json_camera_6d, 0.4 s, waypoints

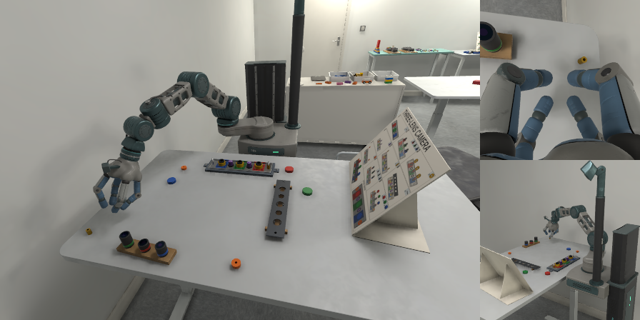R -411 145 752, -34 94 7, -57 -26 78, 36, tips 0 -27 157, 27 0 157, 0 28 157, -28 0 157. Base. Camera 568, -7 -85 -52
{"arm": {"position": [-0.411, 0.145, 0.752], "rotation": [-0.749, -0.223, -0.624, -0.569, -0.264, 0.778], "gripper": 0.036, "thumb": [0.000, -0.027, 0.157], "index": [0.027, 0.000, 0.157], "middle": [0.000, 0.028, 0.157], "ring": [-0.028, 0.000, 0.157]}, "base": [0.000, 0.000, 0.000]}

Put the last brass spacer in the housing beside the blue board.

{"arm": {"position": [-0.496, 0.173, 0.717], "rotation": [-0.888, -0.418, -0.192, -0.177, -0.075, 0.981], "gripper": 0.036, "thumb": [0.000, -0.028, 0.157], "index": [0.027, 0.000, 0.157], "middle": [0.000, 0.028, 0.157], "ring": [-0.028, 0.000, 0.157]}, "base": [0.000, 0.000, 0.000]}
